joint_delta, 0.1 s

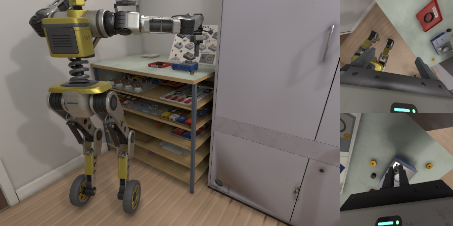R joints 68 79 -60 76 -96 96 -114, 408 -551 948, 0 1 -100, -94 -33 0, 14. L joints 125 -13 -83 68 -58 100 -83, 320 -142 1166, 0 0 -100, 20 -98 0, 110. Torso joints 393. Base. Camera -974 -631 1156, 90 17 -41, 18 -98 -3

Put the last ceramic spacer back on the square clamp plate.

R496505500515504497511486 B500500500
